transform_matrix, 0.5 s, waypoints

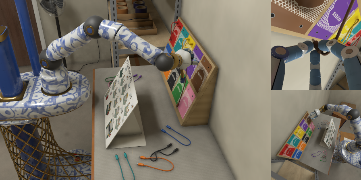R 731 -129 350, 68 66 -33, -67 74 9, 9, tips 0 -13 147, 12 6 147, -10 4 147. Base. Camera 334 -1228 963, 10 81 -57, 99 -12 -1
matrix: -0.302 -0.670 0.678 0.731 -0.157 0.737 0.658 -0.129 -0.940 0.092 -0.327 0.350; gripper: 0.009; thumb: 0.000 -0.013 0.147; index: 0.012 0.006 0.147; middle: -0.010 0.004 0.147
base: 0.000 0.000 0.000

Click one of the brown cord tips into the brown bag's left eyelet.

matrix: -0.292 -0.662 0.690 0.753 -0.151 0.744 0.650 -0.127 -0.944 0.085 -0.318 0.343; gripper: 0.000; thumb: 0.000 -0.014 0.146; index: 0.004 0.005 0.144; middle: -0.002 0.003 0.144
